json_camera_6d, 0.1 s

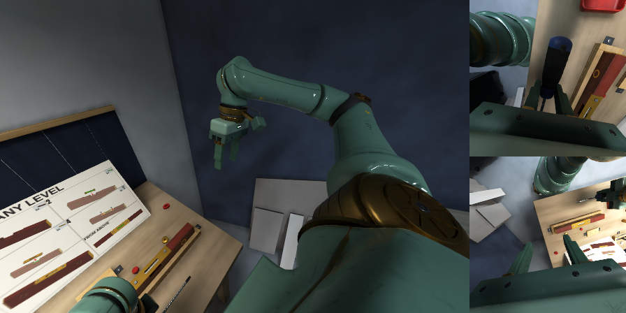R -24 11 447, -14 88 45, -54 31 -78, 60. L -197 402 359, 1 80 61, -84 -32 44, 26. Base. Head -48 36. Camera 653, 0 -81 -59
{"right": {"position": [-0.024, 0.011, 0.447], "rotation": [0.827, 0.356, -0.436, -0.544, 0.312, -0.779], "gripper": 0.060}, "left": {"position": [-0.197, 0.402, 0.359], "rotation": [-0.542, 0.514, -0.665, -0.840, -0.322, 0.436], "gripper": 0.026}, "base": [0.000, 0.000, 0.000], "head": [-0.836, 0.635]}

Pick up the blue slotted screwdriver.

{"right": {"position": [-0.075, 0.039, 0.407], "rotation": [0.861, 0.365, -0.353, -0.441, 0.194, -0.876], "gripper": 0.060}, "left": {"position": [-0.207, 0.371, 0.341], "rotation": [-0.300, 0.626, -0.720, -0.952, -0.148, 0.268], "gripper": 0.000}, "base": [0.000, 0.000, 0.000], "head": [-0.836, 0.635]}
